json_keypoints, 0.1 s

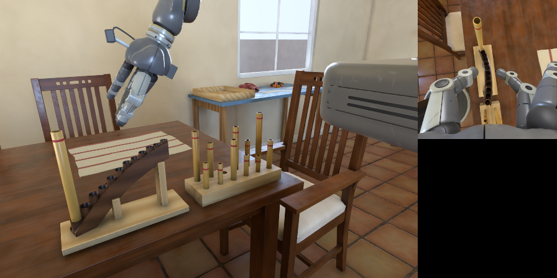R 457 440 280, -2 53 -85, 100 5 1, 38, tips 0 -32 176, 30 123 159, 0 30 178, -30 123 159. Camera -145 426 402, 90 -28 -32, -31 -95 -3
{"arm": {"points": [459.5, 377.2, 381.7, 427.6, 438.9, 279.7, 486.0, 442.0, 280.0], "thumb": [0.0, -32.0, 175.8], "index": [30.3, 123.0, 158.6], "middle": [0.0, 29.8, 178.3], "ring": [-30.3, 123.0, 158.6]}}

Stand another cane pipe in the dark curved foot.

{"arm": {"points": [468.1, 324.6, 379.2, 442.2, 389.2, 277.1, 501.0, 386.6, 277.5], "thumb": [0.0, -33.0, 175.7], "index": [30.3, 124.8, 156.8], "middle": [0.0, 30.6, 178.2], "ring": [-30.3, 124.8, 156.8]}}
